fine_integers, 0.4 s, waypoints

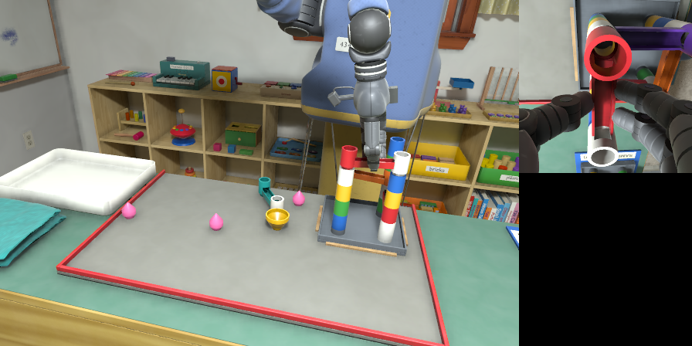R 570 136 223, -12 17 -98, -98 -18 9, 18, tips 0 -23 176, 15 17 178, -15 18 177. Base. Camera 1354 229 548, -81 -38 -44, -44 90 3
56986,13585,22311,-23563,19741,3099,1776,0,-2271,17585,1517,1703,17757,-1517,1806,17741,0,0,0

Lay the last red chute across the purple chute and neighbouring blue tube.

56940,13506,20610,-23560,19749,3090,252,0,123,16500,1517,-3,17055,-1517,-288,16849,3,7,0
